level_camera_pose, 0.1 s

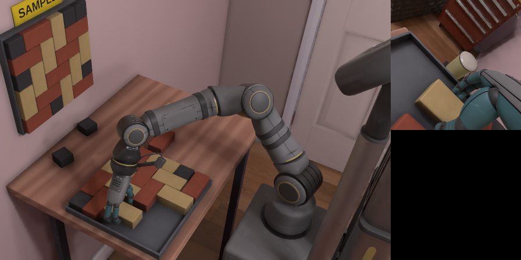R -117 903 718, 10 98 16, -46 18 -87, 50, tips 12 8 105, 18 70 105, 3 70 105. Base. Camera 940, 5 66 75, 100 -7 0
R471726429510598516454518413050t500500500i500500500m500500500 B500500500

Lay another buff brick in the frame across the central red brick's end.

R472725432514595527455531416050m500501500
